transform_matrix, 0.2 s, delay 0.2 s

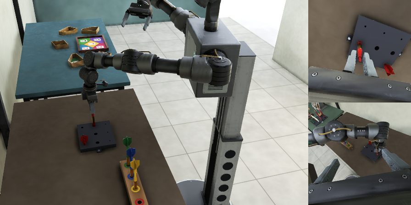R 404 -132 534, 38 69 -61, 87 -49 -1, 110. L 634 -3 126, 0 0 -100, -27 96 0, 19. Base. Camera 452 1421 1077, -8 -84 -54, -100 9 2
right matrix: 0.306 0.871 0.384 0.404 0.526 -0.491 0.694 -0.132 0.793 -0.010 -0.609 0.534; gripper: 0.110
left matrix: -0.963 -0.271 0.002 0.634 -0.271 0.963 0.002 -0.003 -0.002 0.001 -1.000 0.126; gripper: 0.019
base: 0.000 0.000 0.000

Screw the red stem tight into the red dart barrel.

left matrix: -0.801 -0.598 0.000 0.633 -0.598 0.801 0.002 -0.003 -0.001 0.001 -1.000 0.126
